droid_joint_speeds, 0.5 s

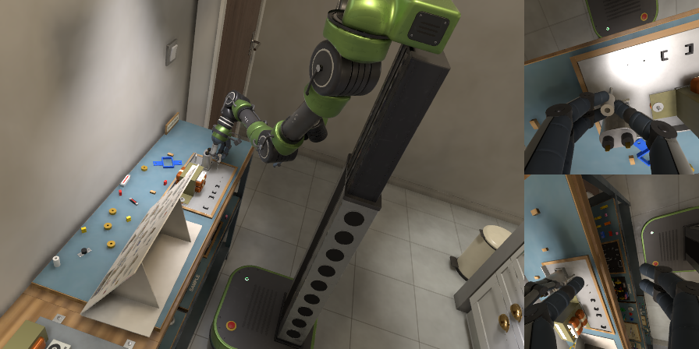R joints -94 -51 127 -58 -92 -69, 220 -180 142, 34 0 -94, -93 16 -34, 72, tips 0 -45 146, 12 44 147, -12 44 147. L joints -53 21 67 -32 -107 -61, 406 -133 97, -2 -5 -100, 35 94 -5, 3, tips 0 9 145, 12 -12 146, -12 -11 146. Torso joints 832. Base. Camera 135 1051 1021, 6 -78 -62, -95 -23 21

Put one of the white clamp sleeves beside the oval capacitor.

[0.00, 0.00, 0.00, 0.00, 0.00, 0.00, 0.43, 0.000, 0.000, 0.000, 0.000, 0.000, 0.000, 0.000, 0.000, 0.000, 0.00, 0.00, -0.03, 0.00, 0.02, 0.01, 1.00, 0.000, 0.000, 0.000, 0.000, 0.000, 0.000, 0.000, 0.000, 0.000, 0.000, 0.000, 0.000, 0.000]
